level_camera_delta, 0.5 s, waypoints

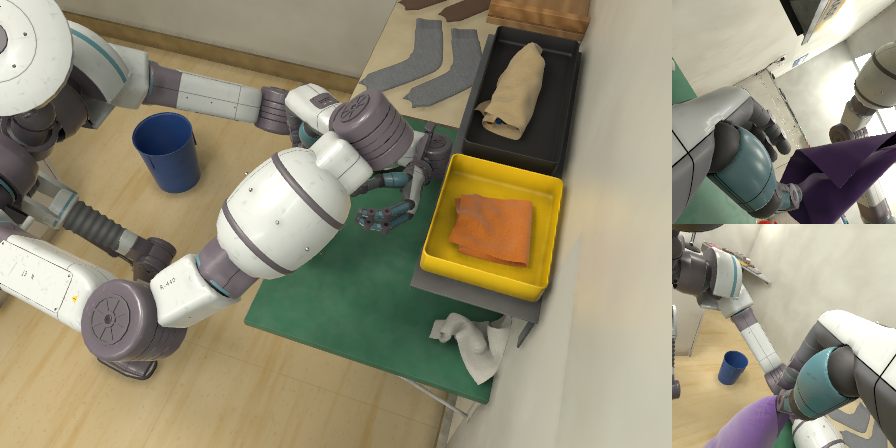R -70 724 665, -21 95 23, -43 -30 85, 0, tips 18 46 154, 26 60 153, 6 62 155. L 41 945 696, -96 -12 -27, -27 2 96, 41, tips 21 -27 153, 30 -88 154, 6 -88 154. Base. Camera 1918, -1 83 56, 100 1 0

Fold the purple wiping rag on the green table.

R500494501t507533487i503484493m501491495 L496497502501496500501t500500500i500500500m500500500 B500500500
